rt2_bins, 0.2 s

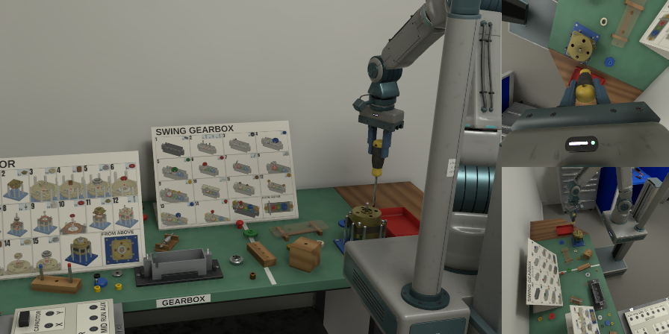R 477 14 274, 2 -3 -100, 86 51 0, 31. Base. Camera -1018 715 846, 91 -21 -36, -22 -97 2

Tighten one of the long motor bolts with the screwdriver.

0 128 128 125 128 128 175 204 128 128 128
